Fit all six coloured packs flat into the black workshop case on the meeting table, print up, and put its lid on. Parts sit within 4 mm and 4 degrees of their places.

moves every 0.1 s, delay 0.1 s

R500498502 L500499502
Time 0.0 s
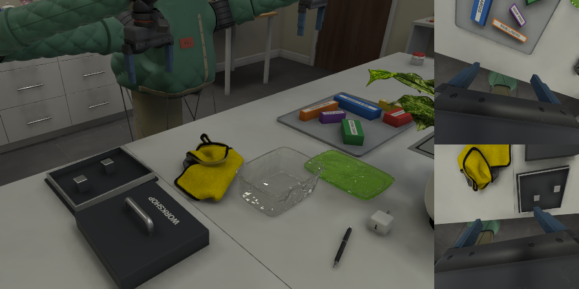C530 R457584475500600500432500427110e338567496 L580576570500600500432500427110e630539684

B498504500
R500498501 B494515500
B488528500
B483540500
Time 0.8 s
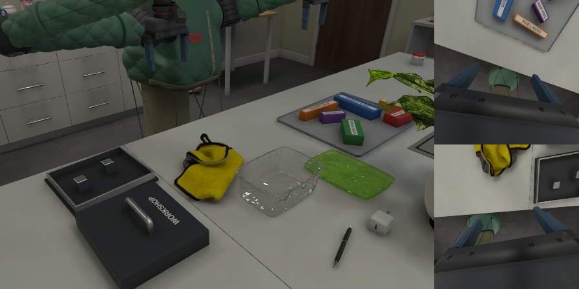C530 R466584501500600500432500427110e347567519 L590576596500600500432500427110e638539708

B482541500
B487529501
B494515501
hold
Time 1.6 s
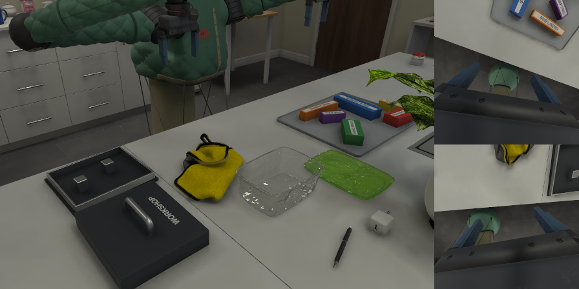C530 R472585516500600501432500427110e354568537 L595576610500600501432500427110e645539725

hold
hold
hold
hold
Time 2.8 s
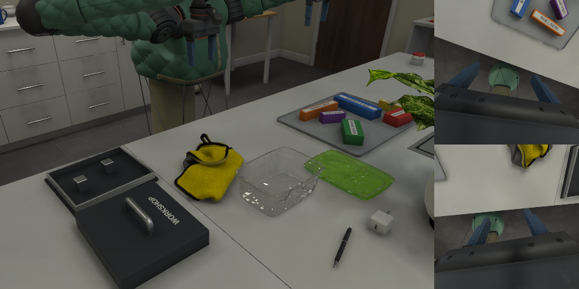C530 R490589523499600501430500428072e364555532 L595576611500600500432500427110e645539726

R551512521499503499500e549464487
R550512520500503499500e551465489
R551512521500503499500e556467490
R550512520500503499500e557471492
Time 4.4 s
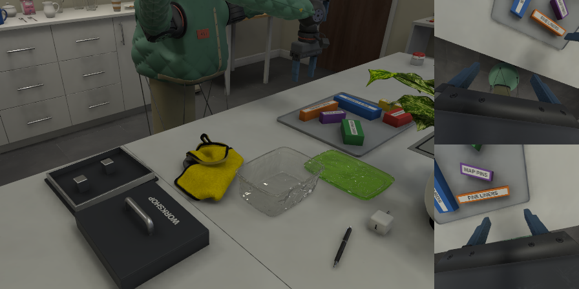C530 R578613553500600500420500440072e456522526 L595576611500600500432500427110e645538725

R551512520500503499500e560511514
R551511519500503499500e559513516
R550511519500503499500e558514518
R550513519e558518519
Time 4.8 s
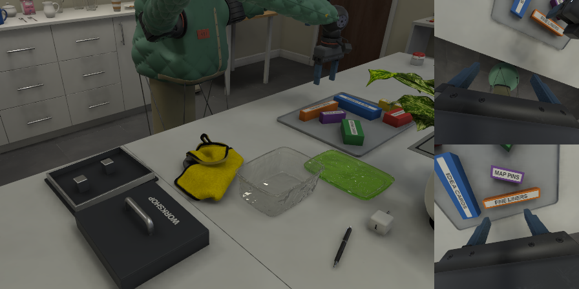C530 R600618561500600500417500444072e479524532 L596576611500600500432500427110e645538725

R550513519499502499500e556520520
R546513517e551520521
R542512516500502499500e546521520
R531509511500501499500
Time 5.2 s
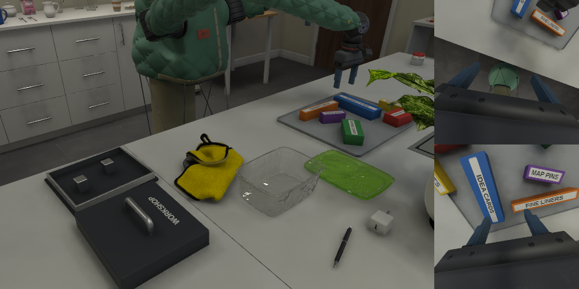C530 R618624568499600500416499446072e501529540 L596576611500600500432500427110e645538726

R520506507
R510503503
R504502502
R501501501
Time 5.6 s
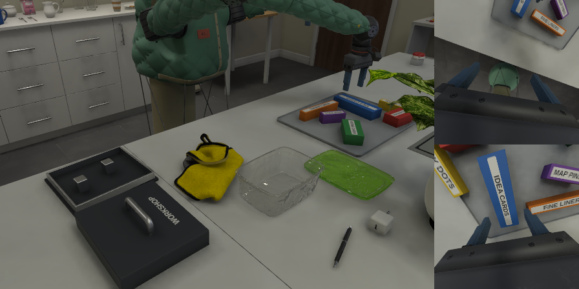C530 R629628571500600500416500446072e510533544 L596576611500600500432500427110e645538725

hold
hold
hold
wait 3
R498497500
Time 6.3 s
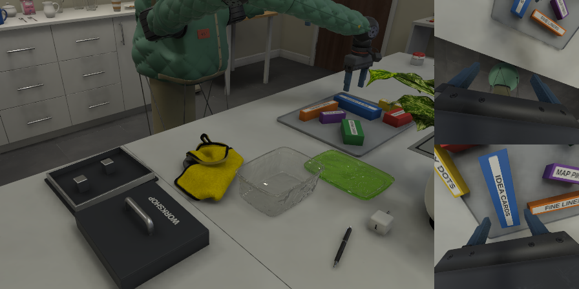C530 R629629572500600500416500446072e511534545 L596576611500600500432500427110e645538725

R497497500
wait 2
R499498500
hold
R500501498
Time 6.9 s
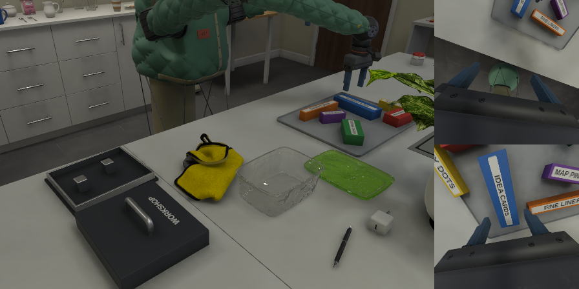C530 R629628572500600500416500446072e510533544 L596576611500600500432500427110e645538725

R502506495
R506513491
R508519488e515522502
R507522488500499500500e515522503
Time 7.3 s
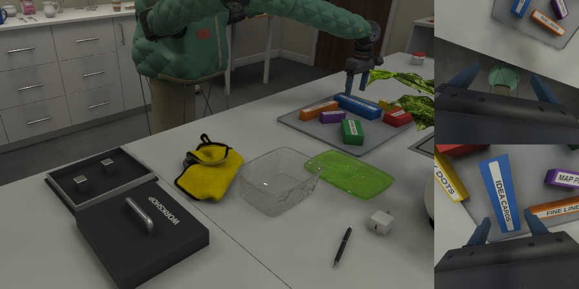C530 R631632569500600500416500446072e512536544 L596576611500600500432500427110e645538725

R505521491
R503516495
R500509498
R498505500
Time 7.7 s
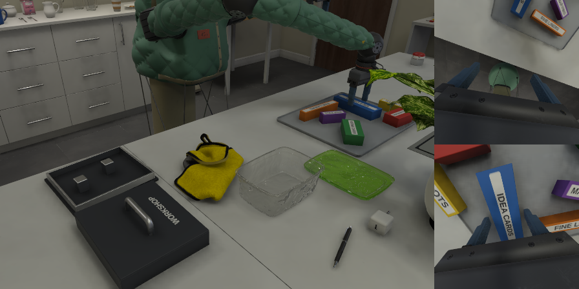C530 R633641565500600500416500446072e515542544 L596576611500600500432500427110e645538725

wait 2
R499498500
R499498500500500500460
R499498500500500500460
R499498500500500500460
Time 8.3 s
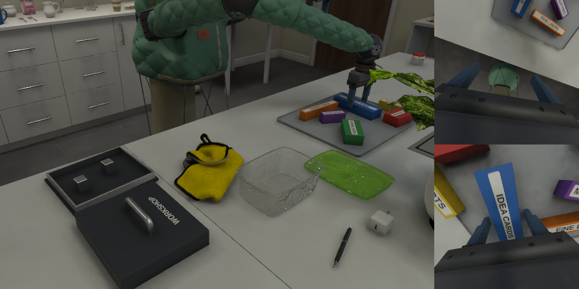C530 R633642565500600500416500446072e515543544 L596576611500600500432500427110e645538725

R499498500500500500460
R499498500500500500490
R499498500500500500490
R498498500500500500490
R498492500
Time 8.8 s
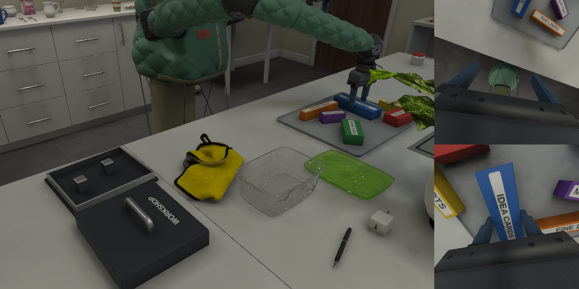C530 R633642565500600500416500446058e515543544 L596576611500600500432500427110e645538725

R498484500
R497469499e500492503
R494457497e494486501
R483452490500498499500e484483494
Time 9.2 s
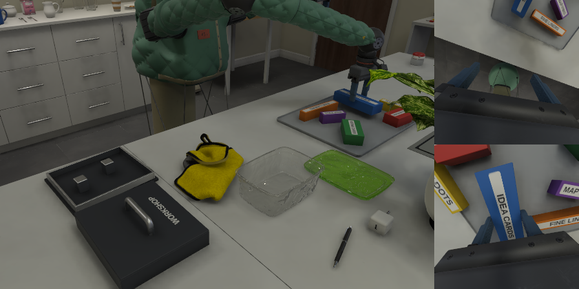C530 R633634565500600500416500446058e514540544 L596576611500600500432500427110e645538725

R471458482500496500500e473486487
R460469475500494500500e466490481
R455480471500491500500e462496477
R453489469500489500500e460502475
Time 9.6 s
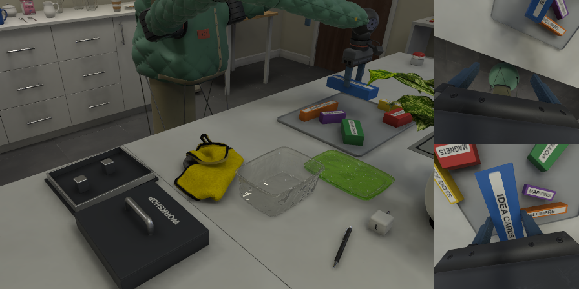C530 R620619557501600499420500440058e501530539 L595576611500600500432500427110e645538725

R453494470500488501500e461506477
R451496470500487501500e459507477
R450498469500487501500e458509478
R451498469500487500500e457510480
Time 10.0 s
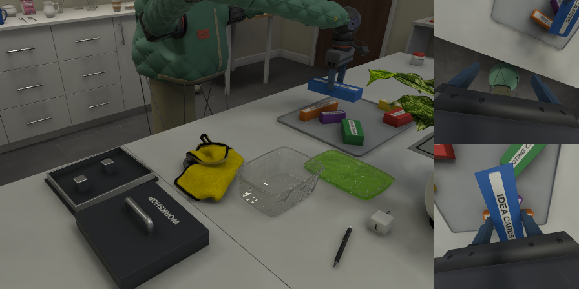C530 R603617547500600499431500428058e480529529 L596576611500600500432500427110e645538726

R452499470501487500500e458511482
R451498469500487500500e457511484
R453498470500487501500e459512486
R453498470500487501500e458513488
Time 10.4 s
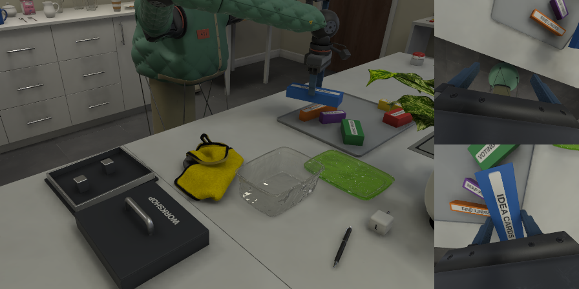C530 R579617532501600500448500415058e458531522 L595576611500600500432500427110e645538726

R452498469500487500500e457513489
R452498471500488500500e458514491
R452497470500488501500e458514493
R452498470500487501500e458515495
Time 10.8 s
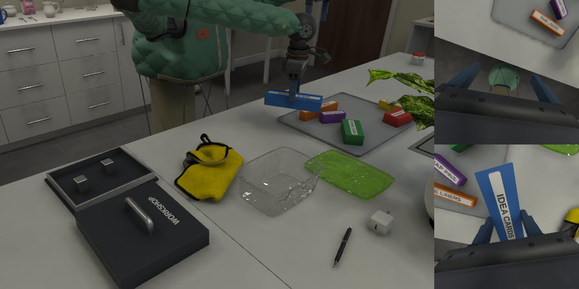C530 R559617519500600500465500406058e437536518 L595576611500600500432500427110e645538726

R454498471500487500500e460517496
R453498471499487500500e460516498
R454497471499487500500e462515500
R454497471500488501500e463516501
